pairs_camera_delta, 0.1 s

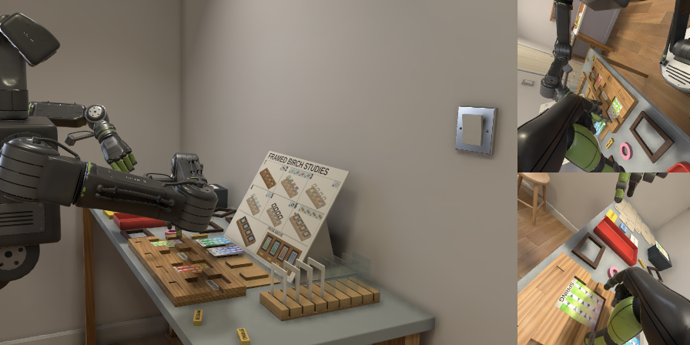R -239 160 1477, 5 98 19, -44 -15 89, 52, tips 15 1 124, 15 92 125, 6 43 74, -10 40 66, -21 39 60. L -397 27 1562, 38 87 31, -35 -17 92, 64, tips 15 7 124, 15 -100 125, 6 -44 75, -10 -40 66, -22 -39 59. Base. Camera 461, 3 -99 -16

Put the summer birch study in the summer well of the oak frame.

R: position x=+42 y=-4 z=+9 rotation rx=-0.3 ry=-0.3 rz=+2.4 grip=+1 thumb thumb_x=+0 thumb_y=+0 thumb_z=+0 index index_x=+0 index_y=+0 index_z=+0 middle middle_x=+0 middle_y=+0 middle_z=+0 ring ring_x=+0 ring_y=+0 ring_z=+0 little little_x=+0 little_y=+0 little_z=+0 | L: position x=+0 y=+0 z=+0 grip=-1 thumb thumb_x=+0 thumb_y=+0 thumb_z=+0 middle middle_x=+0 middle_y=+0 middle_z=+0 ring ring_x=+0 ring_y=+0 ring_z=+0 little little_x=+0 little_y=+0 little_z=+0 | base forward=+0 left=+0 turn_left=+0.0
